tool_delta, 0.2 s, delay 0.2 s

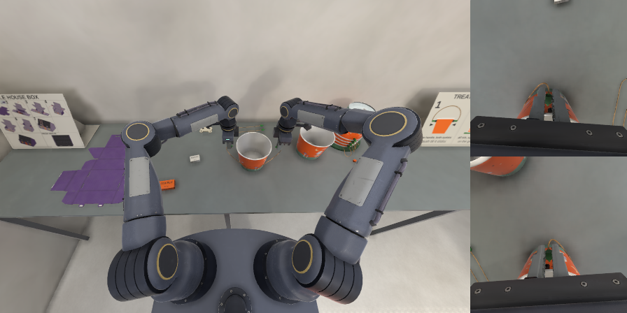R 213 630 508, -1 100 -1, -3 -1 -100, 10. L -29 631 516, 0 100 0, 3 0 100, 10. Base. Head 0 54. Camera 776, 0 82 58, 100 0 0

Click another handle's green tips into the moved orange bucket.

R492491506501501499490 L493506505499500499490 B500500500 E500500
